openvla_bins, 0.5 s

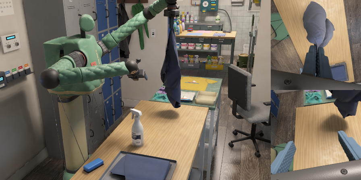R 33 -81 1986, 29 31 91, 95 0 -30, 83. L 262 -463 2074, 3 94 35, 64 25 -73, 3. Base. Camera 1861, -3 -94 -35

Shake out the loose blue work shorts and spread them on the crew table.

155 114 175 164 168 128 192 135 120 149 129 176 146 0 128 128 128
